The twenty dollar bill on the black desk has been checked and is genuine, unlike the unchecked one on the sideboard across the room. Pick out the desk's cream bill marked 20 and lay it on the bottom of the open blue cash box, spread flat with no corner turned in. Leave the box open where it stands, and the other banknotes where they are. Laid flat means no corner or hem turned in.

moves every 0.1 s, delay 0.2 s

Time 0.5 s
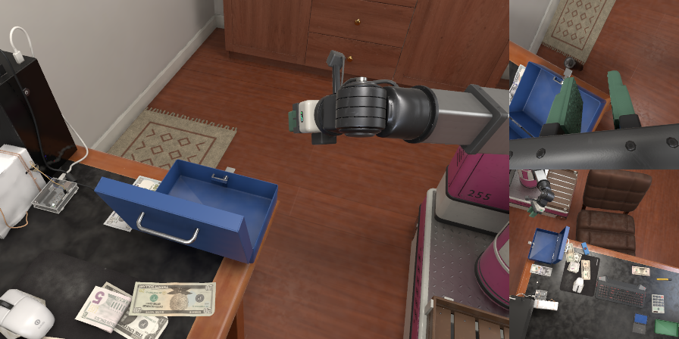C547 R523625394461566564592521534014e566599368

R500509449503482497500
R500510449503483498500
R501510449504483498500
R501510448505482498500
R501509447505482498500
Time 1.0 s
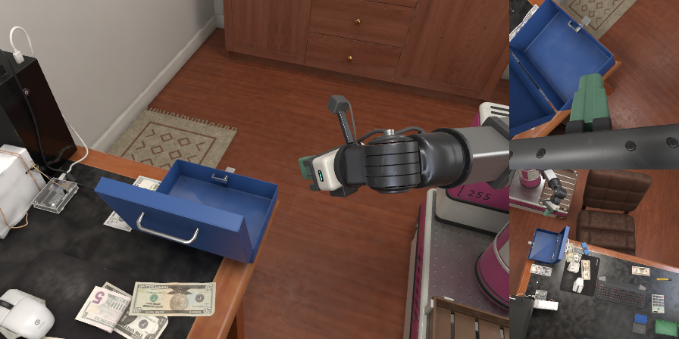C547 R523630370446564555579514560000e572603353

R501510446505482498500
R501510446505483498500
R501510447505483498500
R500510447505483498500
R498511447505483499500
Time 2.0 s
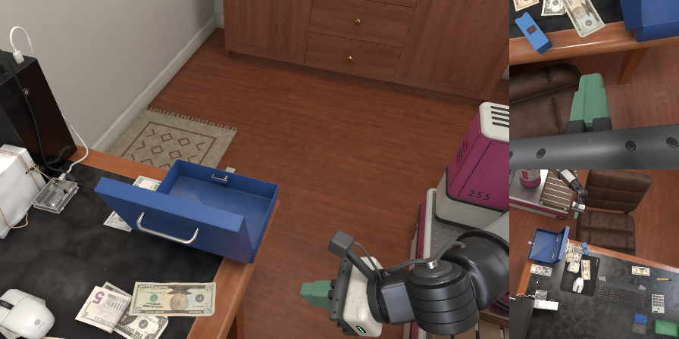C547 R520643315425560527530494595000e579616316

R453514490506492499500
R451512500505493500500
R450510508505495500500
R451509513505497500500
R453508515503500500500
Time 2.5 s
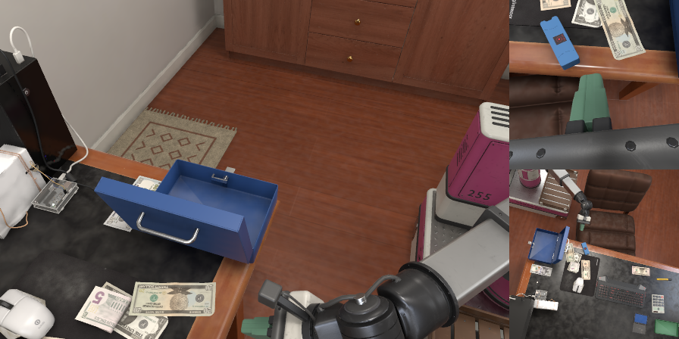C547 R496651308421558522515483597000e559624309

R459506514501502500500
R468504511501502500500
R481502506
R493500502500501500500
hold
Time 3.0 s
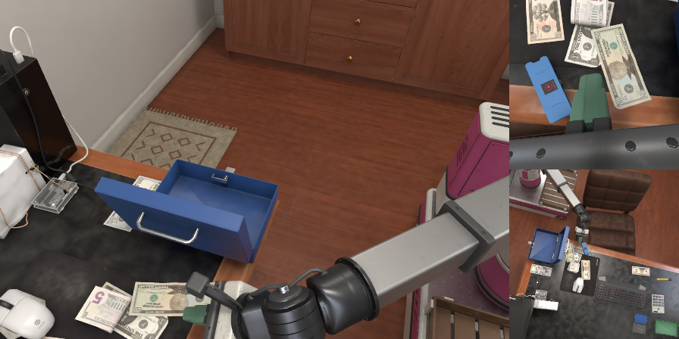C547 R475655314422557525516479596000e536628312

R501499500
hold
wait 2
R501497499
hold
R501498499
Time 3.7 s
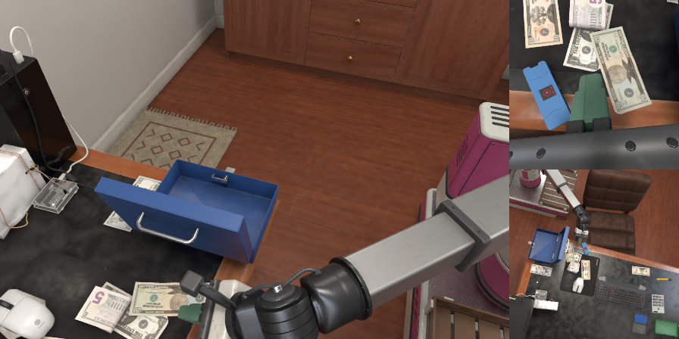C547 R474655315422557526517479596000e534628313

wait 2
R496503508
R491508517
R487514524500501500500
R485517526
R485519523500501500500
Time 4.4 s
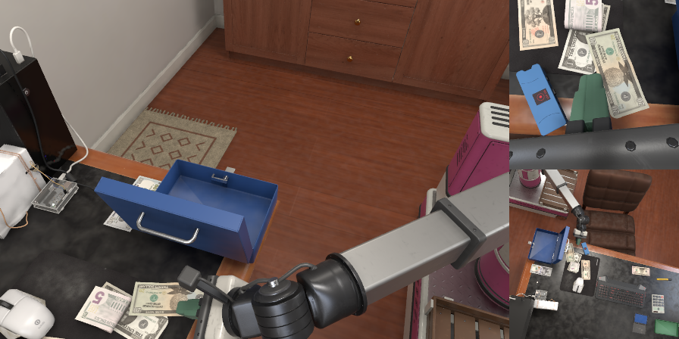C547 R472657318422557526517479596000e532630316

R488521517
R492520510
R495516506
R498508502
hold
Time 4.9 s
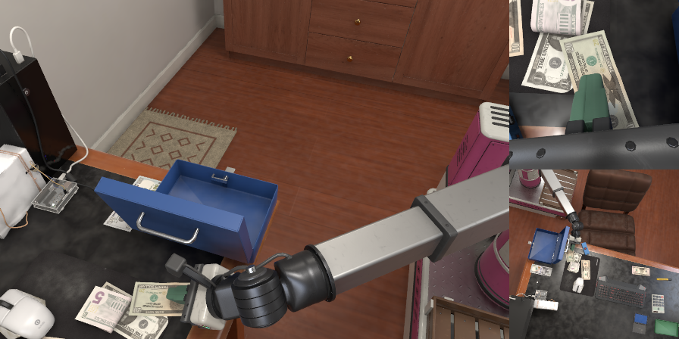C547 R465668329423557527518479596000e526640324

R500499499
hold
hold
hold
R501500499
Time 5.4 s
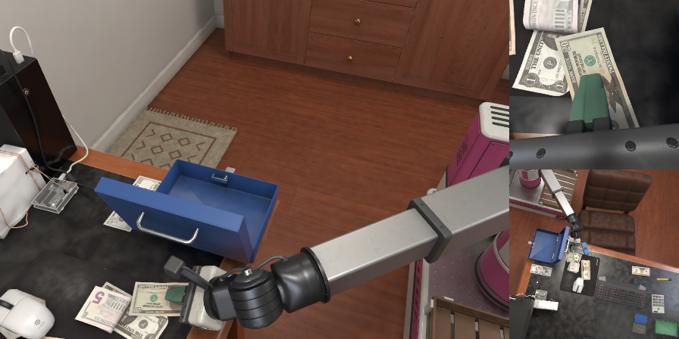C547 R464670329423557527518479596000e525642325

R501502499
R501504500
R501504500
R501504500
R501504499
R501498499
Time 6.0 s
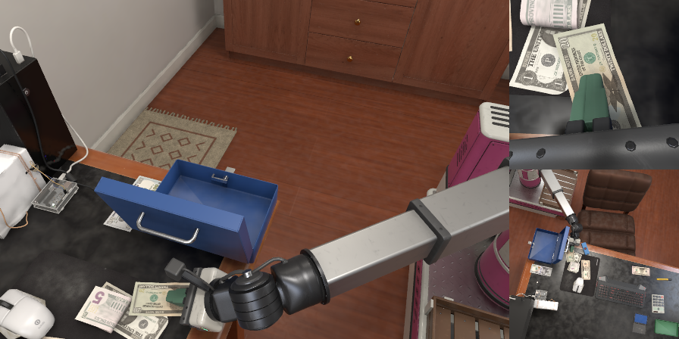C547 R464672329423557527518479596000e525644325

hold
R500499500
hold
hold
hold
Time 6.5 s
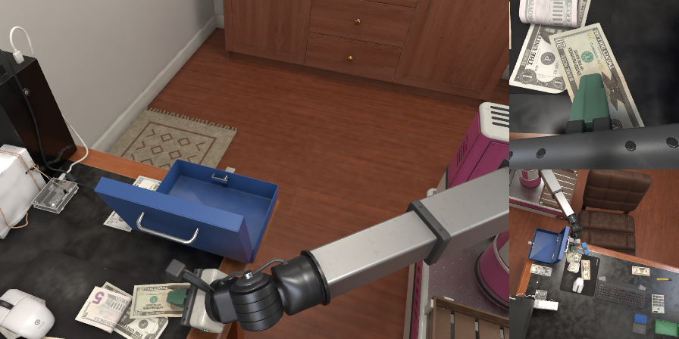C547 R464673329423557527518479596000e525644325

hold
R500499499
R500500499
hold
hold
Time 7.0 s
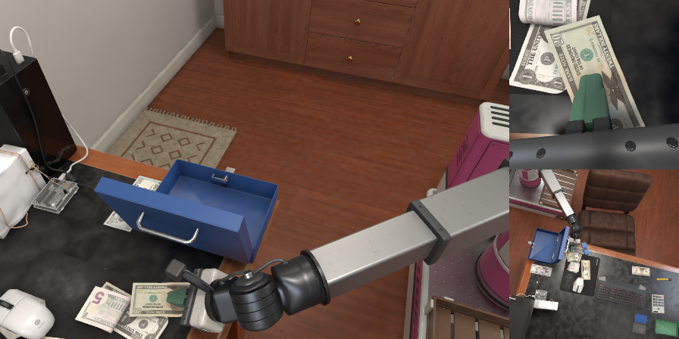C547 R464673329423557527518479596000e525644325

hold
hold
R499500496496503499500
R498501492492506498500
R498501490489507498500
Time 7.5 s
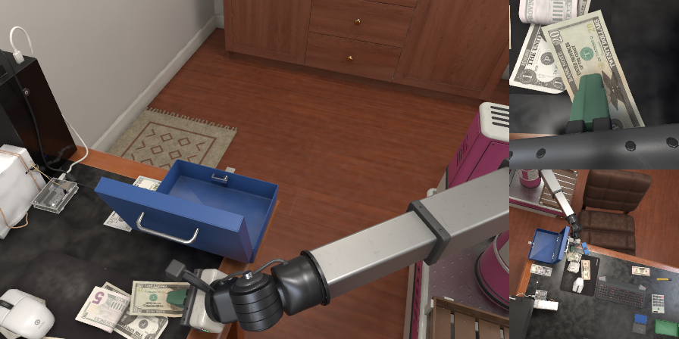C547 R464673329423557527518480596000e525644325

R498501490489508498500
R498501489489508498500
R498501490490507498500
R499499494494504499500
R499497497498502499500
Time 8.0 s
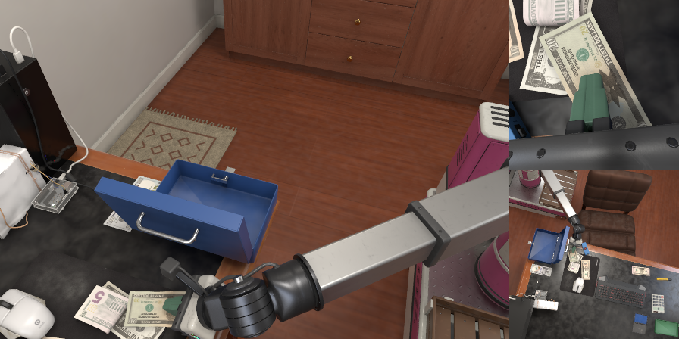C547 R463673325428564526529495595000e521642321

R500493499
R501490499
R501491500
hold
hold
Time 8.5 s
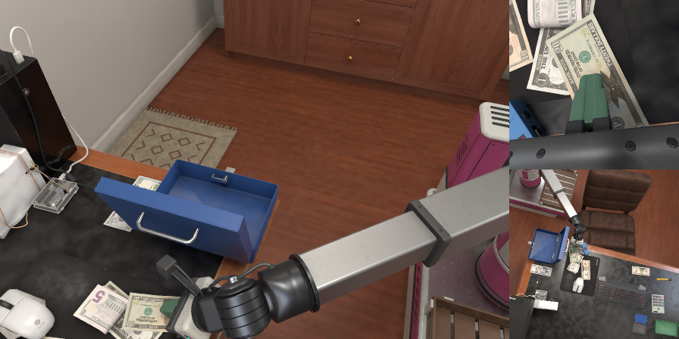C547 R463671323430567525533500594000e520639320

hold
R500497500500496501540
R499496501500491502540
R499497502500489502540
R500499501501490502540
R500501500501491502540
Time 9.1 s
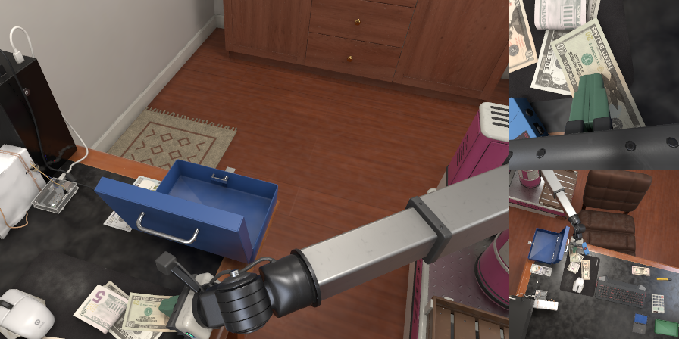C547 R462670323428566521527500596012e521638322

R500501500500493501532
R500500500
hold
hold
R501499500
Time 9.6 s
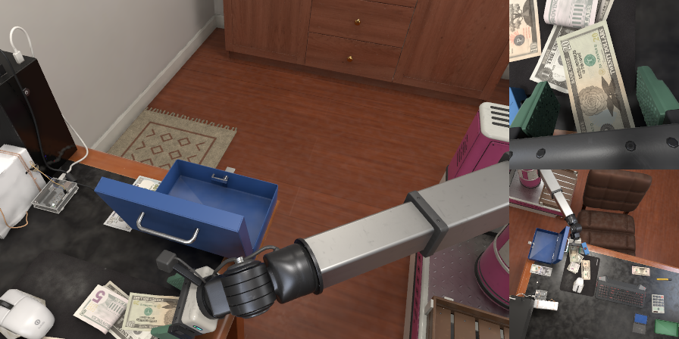C547 R462671324424564511514500599084e522639327

R501501500
R501503500
R500504499
R500505499500499500500
R501505499
R501505500
